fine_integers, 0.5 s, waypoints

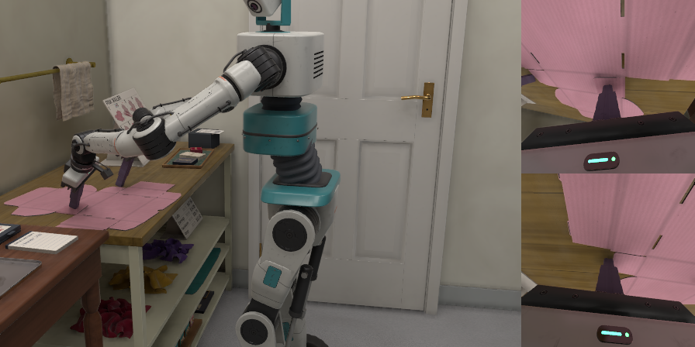R 635 -85 16, 42 -4 -91, 4 100 -2, 0. L 644 185 24, 43 -33 -84, 4 94 -34, 0. Base. Camera -332 1634 577, 25 -93 -26, -97 -26 1
63475,-8466,1604,498,27082,-412,0,64372,18537,2360,-605,26501,-4826,0,0,0,0

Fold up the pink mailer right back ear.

63575,-7130,3101,1047,26945,2369,11,63910,18407,975,-583,26759,-4816,11,5,12,6
